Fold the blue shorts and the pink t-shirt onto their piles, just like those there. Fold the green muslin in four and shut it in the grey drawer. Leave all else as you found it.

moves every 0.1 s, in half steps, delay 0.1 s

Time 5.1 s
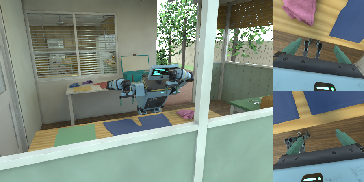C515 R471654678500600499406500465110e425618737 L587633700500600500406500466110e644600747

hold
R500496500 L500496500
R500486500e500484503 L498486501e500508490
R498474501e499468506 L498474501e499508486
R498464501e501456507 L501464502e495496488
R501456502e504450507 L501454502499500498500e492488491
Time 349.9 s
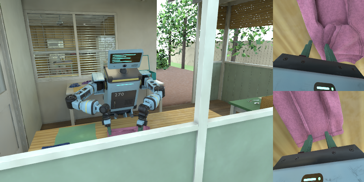C515 R441684584515598492513490401045e360623612 L501684580484599496536509593046e548614648

R502488490500496500500 L498490488498498501500
R504480492500494500500 L500480490500496500504
R502474493500490500500 L498472491500496500500
R503472495500490500503 L499472496500496500500
R503474495500490500500 L501472502499492498500
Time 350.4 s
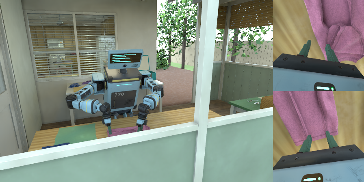C515 R442679582516598493519490402051e361621611 L501679577483598496533510594050e547612647

R505476496501488502500 L505474509499488498503
R507476496501486502500 L510476518499484498500e529476507
R510476497501484502503 L512474524500480497500e533472512
R512478498503482503500 L514474533500474497500e537472514
R514478499503480503500 L515474537500472497503
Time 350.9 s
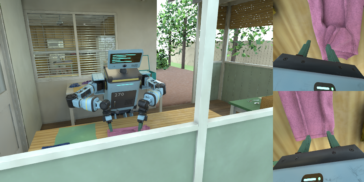C515 R444672581515599496532491406054e364618609 L503672582486599492519510598053e555605650

R516480500503480503500 L517478540502470496500
R517480502503480503503 L517476543502468496500
R517482502503478503500 L516478544500466497500
R518484500501478504500 L516482544502466499503
R520486502501478504500 L513486544502468499500
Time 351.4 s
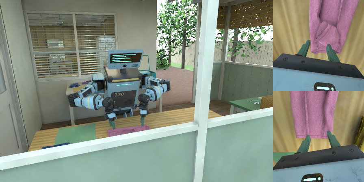C515 R448667581513599501551495414057e370616606 L507666593492599489489510599059e565599656

R520488502501478502503 L509488539502468499500e525482518
R520492502501480502500 L505494535503470500500e515482511
R523496502500480503500 L501496530503470503500
R525496503500480503500 L500498528501470504500
R527498504498480501500 L498502530503470503500
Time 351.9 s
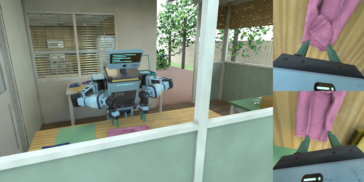C515 R454664582509599504567497426060e377615603 L509663603495599488460509591059e571596660

R529498504498480501500 L497502528503470503500
R532500505498480501500 L496502529501468504500
R535498505498480501500 L494502531501466507500
R536498506497478500500 L496502529501464507500
R540498508496478501500 L497502531501464504500e510494510
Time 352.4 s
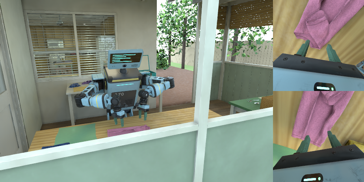C515 R463664583507600505581497441060e386615601 L508664612494599488433505574059e574596663

R542498507496480501500 L495504532501464504500
R542498507498480501500 L496504529499462506500
R542500510498478501500 L496504529499462506500
R543498511497478500500 L494504528498464504500
R544498510497480500500e542490497 L494504528498464504500
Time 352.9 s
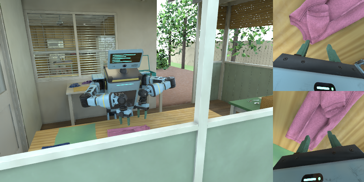C515 R475664586505600503591496459060e398615599 L507665620494599485411502546059e577596665

R543500511497480500500 L494504528499464506500
R543500511496480501500 L496504527498464504500
R540500511497480503500 L496504527498466504500e507498505
R539498512498482501500 L496502524498468504500
R537500514498482501500 L497502521498470504500
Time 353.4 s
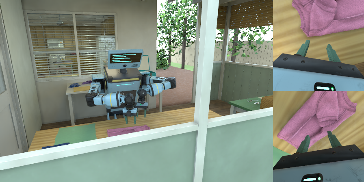C515 R486663589504600502597497477060e409613599 L506666627496598482401498514059e579597666

R537500514498482501500 L495504522498472504500
R538502515500482503500 L497504521498476504500
R538502518500482503500 L498504517498478501500
R541504521499482506500 L497502513498480501500
R541506521499482506500 L496502514498482501500
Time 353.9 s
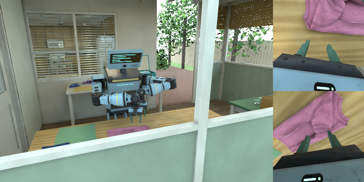C515 R497664593501600502600499495060e422612601 L505667633498598479401496489059e579599667

R539506522499482506500 L499502511498486501500
R537508524501482507500 L499502508500488503500
R535508523502482506500 L499502506
R533506522502484506500 L500502503500496500500
R531506519501486504500
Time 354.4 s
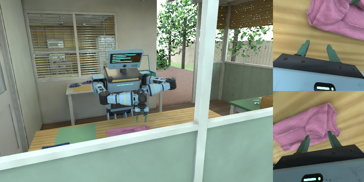C515 R507666599494600502599505512060e435612606 L504667635499598478402494479059e579600666

R527506517501488504500
R521506513501490504500
R516504510500492503500
R509502505
hold
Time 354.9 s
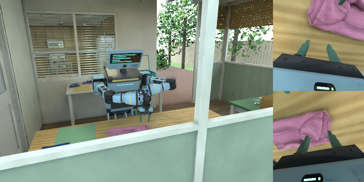C515 R513667603490599502597509521060e443612610 L504667635499598478403494478059e579600666

hold
hold
B504502500
B516507499
B530512499
B539515498
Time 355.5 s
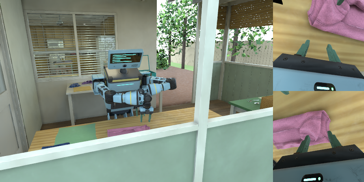C515 R516666601491600502597509521060e447612604 L507667632500597477403495478059e583600661

B538515498
B530512498
B514506499
R495494507
hold
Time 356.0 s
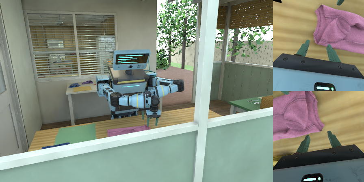C515 R528668587490599502597509521060e456612594 L519668618499598478402494479059e592600650

hold
hold
hold
hold
L498498501
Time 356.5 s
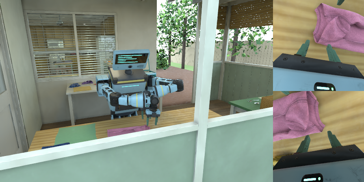C515 R527667588490600502597509521060e455612595 L518667620499598478402494479059e592600650

hold
hold
R503512500 L502512499
R504522499500498500500 L501522502501498502500
R507532499500496500500 L503532500
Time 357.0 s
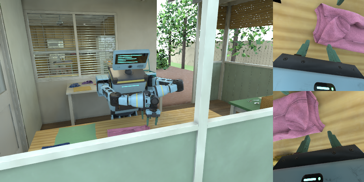C515 R527669588490600502597509521060e456613595 L518669620499598478402494479059e592601650

R510536500502496499500 L503538500501498504500
R508540501 L503540500501496504500
R507540499501498502500 L503540500
R507538499500496500500 L503536500500498503500
R506532501 L503530500
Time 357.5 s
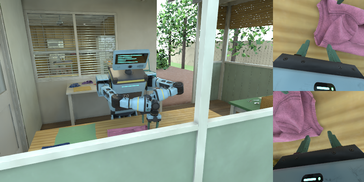C515 R529679587490599503597509524060e459618598 L518679620497598479403492476059e593609652

R501524502 L501526502e497510500
R500520500500500500500 L498522501
R499518498 L499516498500500500500
R500518500 L500516500
R500514500 L500514500
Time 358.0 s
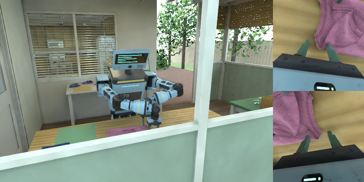C515 R529685587490599503597509525060e460621599 L518685620496598479403491475059e593612652

R500508500 L500510500
R500504500
L500502500
hold
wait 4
R497502500
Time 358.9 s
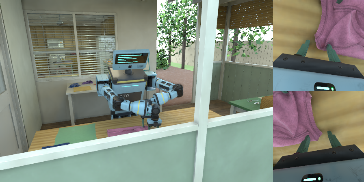C515 R529687587490600503597509525060e460622599 L518687620496598479403491476059e592613652

hold
hold
hold
R497502500501500502494 L497500500501500502496
R494502499500500503488 L494500499500500503490
R493502498 L493500498
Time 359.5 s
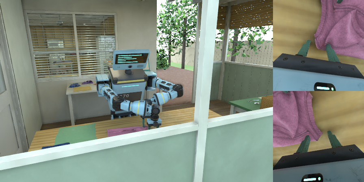C515 R529687587490599503596509525049e459622599 L518687620495598479404490476049e592613652

R492500496500500503494 L495500497500500503494
R492500496500500503500 L495500497
R493500498498500504494 L494500499500500503494
R493500498498500504500 L494500499
R494500499498500504494 L494502499498500504495
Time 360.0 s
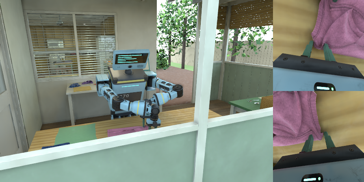C515 R527687587487599502596512525037e459621599 L516687619493597479404488476037e592613652

R493500498499500506500 L493502498498500504500
R494500499501500504495 L493500498498500504494
R494502499498500504500 L493500498499500506500
R493500498497500505494 L493500498499500506494
R492500496498500507500 L493500498498500507500
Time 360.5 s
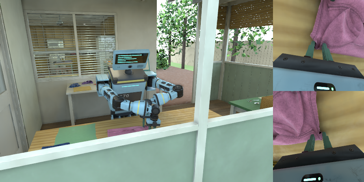C515 R525687587483599500596517524020e460621599 L514687619489597478404483476020e593615653

R493500498499500508490 L493500498496500508490
R494500499499500506490 L493500498499500506490
R494500499500500503494 L496500498501500502494
R496502498500500503495 L496500498500500500495
R498504501500500500500
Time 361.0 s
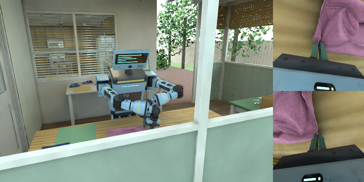C515 R524686586478598500595521524004e461620600 L513687618485596477405479476006e593615653

hold
R500504500
hold
hold
R497494500 L497492500
R492484499 L494484499
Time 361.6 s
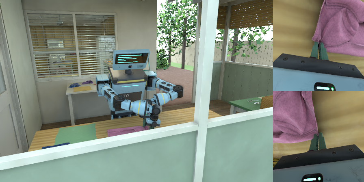C515 R524686586479598500595521524004e460620599 L513687618485596477405479476006e593615653

R487474497500502500500 L490476498
R486468496 L489470496e493478488
R486464496500502500500 L486466496e491474486
R483464496500502500500 L483468496
R479464494500502500500 L481468495500502500500
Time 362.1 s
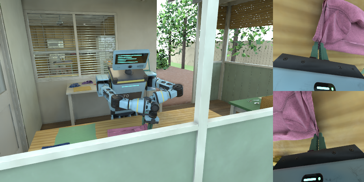C515 R520678585479598500595521523004e455616595 L510679618485596476405479476006e591610650

R476466493502502499500 L479468497500502497500
R474466493503502497500 L476468493
R468462493503502497500 L472468494502500496500
R467464494502502496500 L469468494502502496500
R465466492503502495500 L468468493501502494500
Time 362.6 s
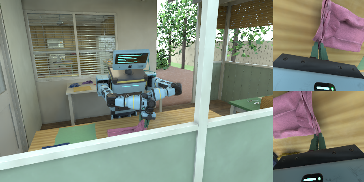C515 R513668583481598502596518521004e445612590 L503670616487597477404482477006e585605644

R464468494503502495500 L467470494501502494500
R464468494503500495500 L467472494501500494500e463474474
R462472492502500496500 L467474494503500495500e458474475
R460474492502502496500 L465476492503502495500
R457474491503502495500 L462478492502502493500
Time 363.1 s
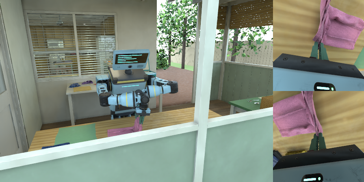C515 R503660581486599504597513521004e432609586 L494662614492597479403487478006e574599637

R456476490503502495500 L460478492501502494500
R456478490503500495500 L460476492502502496500
R457478491503500495500 L460478492503500495500
R460480492503502495500 L462482492502500493500
R462482492502502496500 L467484494501502494500
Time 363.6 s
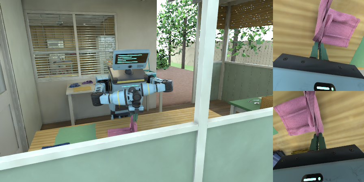C515 R490653579492599507598507520004e418607584 L483656612497598481403493478006e560595631

R469486494502500496500 L475486495502502496500
R479488497 L481490495
R489494499 L487494497
L497498500
hold
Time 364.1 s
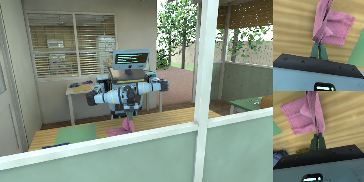C515 R484650578495600508598504520004e412606584 L477653611500598482402496479006e555594629

hold
hold
hold
hold
R503500500 L502500499
R504500499 L504500499 B500498500
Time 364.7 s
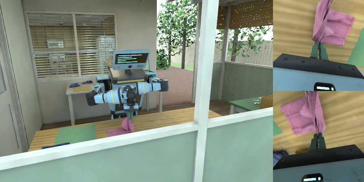C515 R484650578494600508598504520004e412606584 L478653611500598482402496479006e555594629

R506500501 L507500502 B499496500
R507500502 L507500502 B499495500
R510500502 L510500502 B499495500
R515500503 L514500504e511492504 B500493500
R517500504 L517500504 B500492500
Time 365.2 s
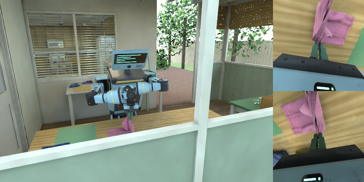C515 R485650578494600508598504520004e412606583 L478653611500598482402496479006e555593630

R517500504 L518500503 B499491500
R518500503 L519500505 B498490500
R521500506 L521500506 B499489500
R524500507 L524500507 B499488500
R527500504 L525500505 B499487500
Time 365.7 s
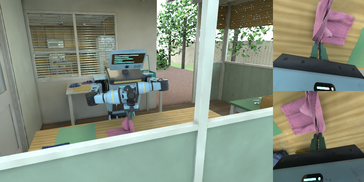C515 R484650578494600508598504519004e412606582 L478653611500598482402496479006e555593630

R528500506 L527500504 B498486500
R528500508 L528500508 B498485500
R528500508 L528500508 B498485500
R529500507 L529500507500500497500 B499485500
R531500506 L532500507 B499484500
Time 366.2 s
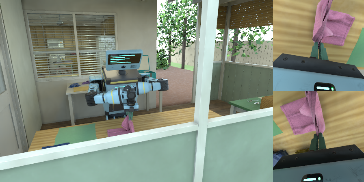C515 R484650578494600508598504520004e412606581 L478653611500598482402496479006e554593631

R532500507 L532500507 B498484500
R530500509 L532500507 B498484500
R533500509 L533500509e531494519 B498483500
R532500507 L532500507 B498483500
R531500506 L531500506 B498484500
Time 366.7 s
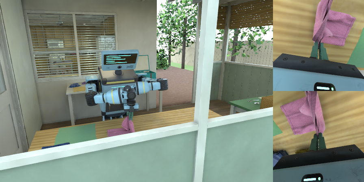C515 R484650578494600508598504520004e411605580 L478653611501598482402497479006e554593634

R532500507 L530500509 B498484500
R533500509 L532500510 B499484500
R529500507 L529500507 B499485500
R528500506 L528500506 B498485500
R528500508 L529500507 B498485500
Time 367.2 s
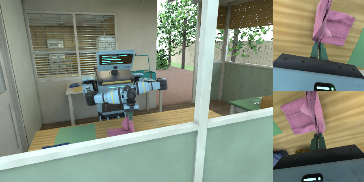C515 R484650578494600508598504519004e411605581 L478653611501598482402497479006e553593638

R528498508 L528500508 B499486500
R525500505 L525500505 B499487500
R525502505 L524500504 B499488500
R522500505 L521500506 B499489500
R519498505 L521500506 B499490500
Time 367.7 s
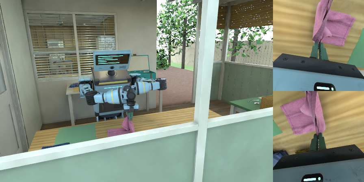C515 R484650578494600508598504520004e412604582 L477653611501598482402497479006e552594641

R517500504 L519500505 B498491500
R517500504 L515500503 B499492500
R514500504 L514500504 B499493500
R513500503 L511500504e508496509 B499494500
R508500501 L510500502e506496508 B500495500
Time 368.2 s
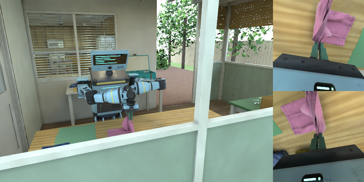C515 R484650578494600508598504519004e411604584 L477653611501598482402497479006e551594644

R507500502 Le504496505 B500496500
L504500499
hold
hold
hold
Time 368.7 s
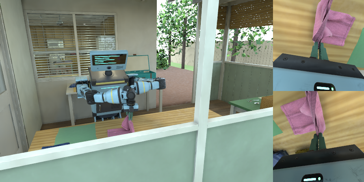C515 R484650578494600508598504519004e411604584 L477653611501598482402497479006e551593645

hold
hold
hold
hold
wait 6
R490506498500500497500 L490504498500500497500
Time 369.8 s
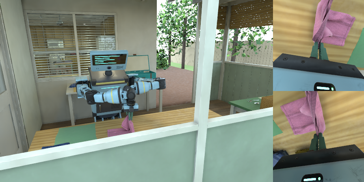C515 R484650578494600508598504519004e411604584 L477653611501598482402497479006e551593645

R479512497501500494500 L481510495502500496500
R468516493504500492500 L472516494502502493500
R464518491504500492500 L468518493504502492500
R461522490504500489500 L464520491502500490500
R460522492504500489500 L462520492502500490500
